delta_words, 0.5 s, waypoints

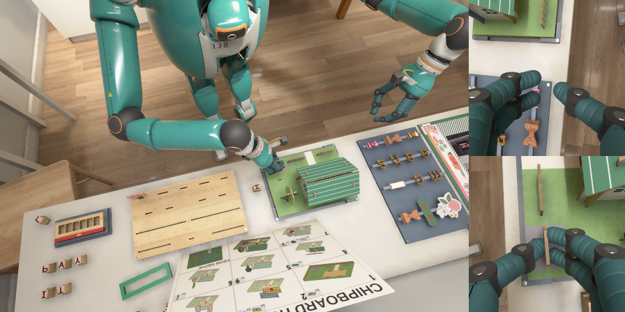R 107 661 233, 51 86 3, 21 -9 -97, 0, tips 0 -8 145, 12 6 146, -12 6 146. L 392 573 343, -31 91 -28, -26 20 94, 11, tips 0 15 145, 12 -13 147, -12 -13 147. Base. Camera 1524, -3 93 36, 100 3 0

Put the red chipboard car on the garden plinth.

R right 1 down 10 near 1 tipaway 1 cw 1 tipleft 1t500514492i500489494m500487494 L right 0 open 1t500499500i500500500m500500500 B500500500
